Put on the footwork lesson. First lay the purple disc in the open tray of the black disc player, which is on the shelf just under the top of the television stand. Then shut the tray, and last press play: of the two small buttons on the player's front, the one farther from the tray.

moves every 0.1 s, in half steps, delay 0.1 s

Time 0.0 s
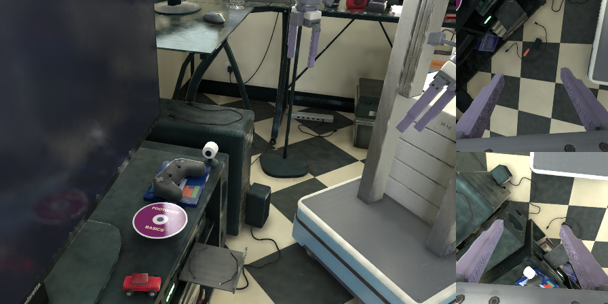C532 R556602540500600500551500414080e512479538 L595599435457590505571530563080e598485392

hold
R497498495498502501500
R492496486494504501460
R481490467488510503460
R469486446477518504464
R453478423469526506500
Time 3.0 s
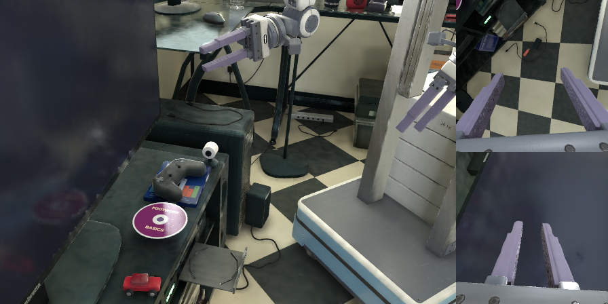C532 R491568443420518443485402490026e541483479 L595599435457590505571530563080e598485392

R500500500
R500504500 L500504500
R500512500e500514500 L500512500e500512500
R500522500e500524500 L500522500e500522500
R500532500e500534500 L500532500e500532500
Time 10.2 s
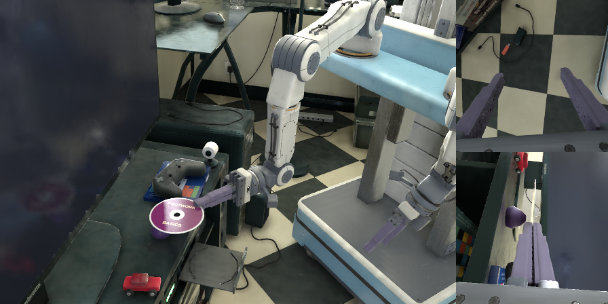C532 R489651436421501439500400499000e541578479 L594679435457590505571530563080e598565392

R629512523501486497500
R615528528503484498500
R588556537506482494500
R561580546511482491500
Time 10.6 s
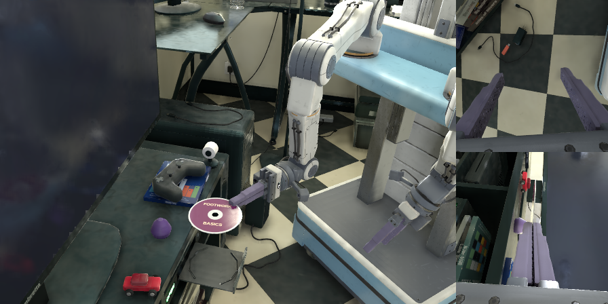C532 R509654440426503433498400498000e549578473 L594679435457590505571530563080e598565392

R532602551512480489500
R508616553514480488500
R488620551512480489500
R472618548510482490500
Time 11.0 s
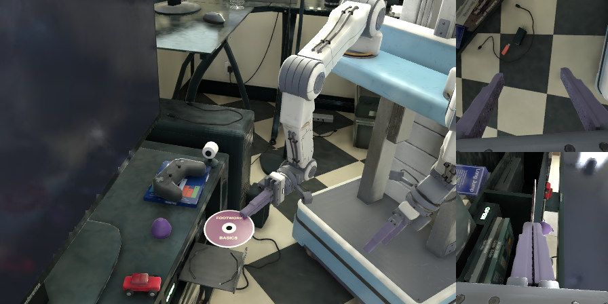C532 R514667447433511427493401492000e546589478 L594679435457590505571530563080e598565392

R461612541509484492500
R454604536508486493500
R457594529507488496500
R465586523505490497500
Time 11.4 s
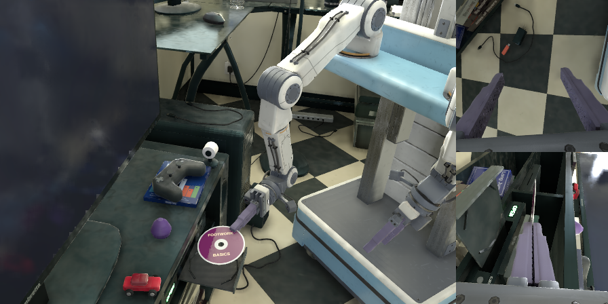C532 R508688454441518421489402486000e536603494 L594679435457590505571530563080e598565392

R477572516
R486558508503496498500
R493542504
R497528502
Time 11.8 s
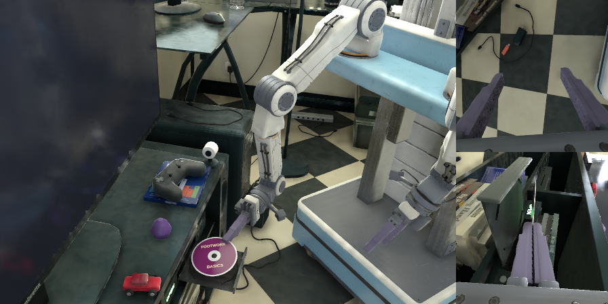C532 R504699456444520419489402483000e535612505 L594679435457590505571530563080e598565392

hold
hold
R500502500
hold
hold
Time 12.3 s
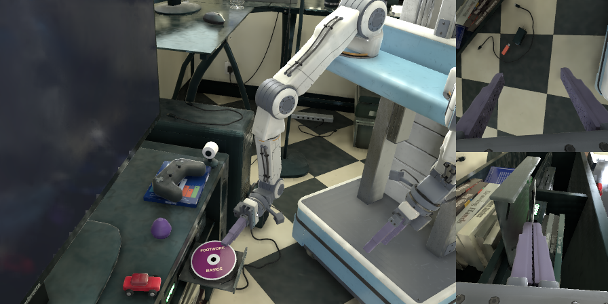C532 R504702456444521419488402483000e536615506 L594679435457590505571531563080e598565392

hold
R500502500
R500504500
R500508500
R500508500
R500508500
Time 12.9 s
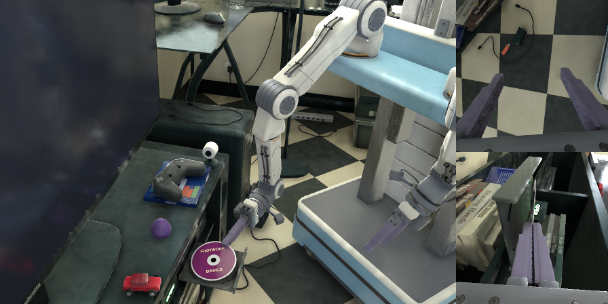C532 R504702456444521419488402483000e537616506 L594679435457590505571530563080e598565392

R500508500500500500514
hold
hold
hold
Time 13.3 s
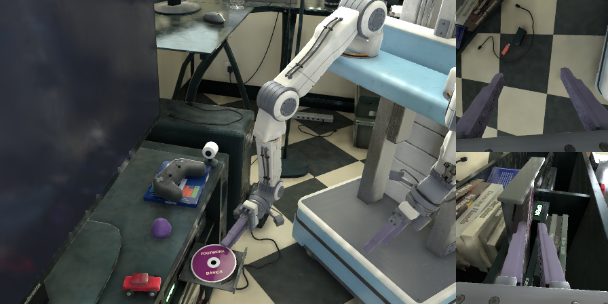C532 R504704456445521419488402483014e538617507 L594679435457590505571530563080e598565392

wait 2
R500500500503500498500
R502500499508500493500
R499502498518500487500
R499506498527500482500
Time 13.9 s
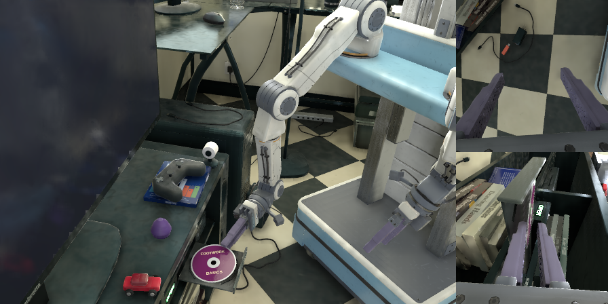C532 R504704456445524420486403481014e537616506 L594679435457590505571530563080e598565392

R498506497534500478500
R499506498536500475500
R503506501538500474500
R505504504536500475500
